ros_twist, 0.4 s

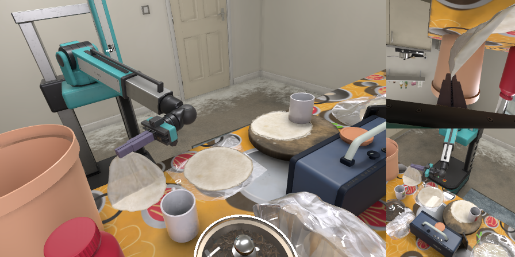R 731 7 884, 29 -96 -2, 96 29 0, 2. Camera 1330 -21 1246, -79 35 -50, 47 87 -12

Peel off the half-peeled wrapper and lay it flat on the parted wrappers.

twist: {linear: {x: 0.000, y: 0.000, z: 0.000}, angular: {x: 0.00, y: 0.00, z: 0.00}}
gripper: {position: 0.000}
